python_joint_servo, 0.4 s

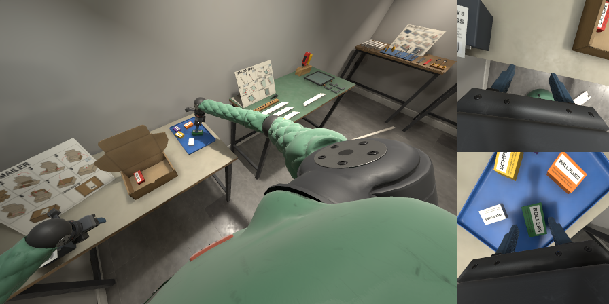R joints 46 38 -52 67 65 -71 -36, 924 -368 65, 15 21 -97, 81 -59 0, 60. L joints 26 65 -56 128 35 -73 61, 581 318 146, 37 0 -93, -1 -100 0, 70. Torso joints 932. Base. Camera 123 -45 844, 49 -38 -79, -60 -80 1
right.servo_j([0.806, 0.657, -0.906, 1.167, 1.140, -1.236, -0.636])
right.gripper.move(0.060)
left.servo_j([0.452, 1.126, -0.983, 2.234, 0.619, -1.266, 1.064])
left.gripper.move(0.070)
torso.move(0.932)
base.move(0.000, 0.000, 0.000)

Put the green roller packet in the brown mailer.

right.servo_j([0.797, 0.626, -0.909, 1.111, 1.132, -1.206, -0.663])
